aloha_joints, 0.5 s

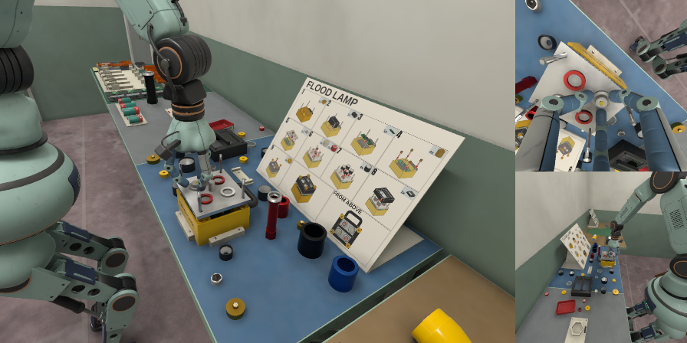R joints 46 22 115 12 37 -154, 291 -319 103, 2 0 -100, -16 99 0, 27, tips 0 -21 146, 18 11 146, -19 11 146. Torso joints 255. Base. Camera 124 -820 459, 46 71 -53, 85 -52 5
[0.807, 0.391, 2.001, 0.206, 0.640, -2.693, 0.19, 0.000, -0.021, 0.146, 0.018, 0.011, 0.146, -0.019, 0.011, 0.146, 0.255, 0.000, 0.000, 0.000]

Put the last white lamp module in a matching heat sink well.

[0.817, 0.321, 1.979, 0.186, 0.732, -2.676, 0.19, 0.000, -0.021, 0.146, 0.018, 0.011, 0.146, -0.019, 0.011, 0.146, 0.255, 0.000, 0.000, 0.000]
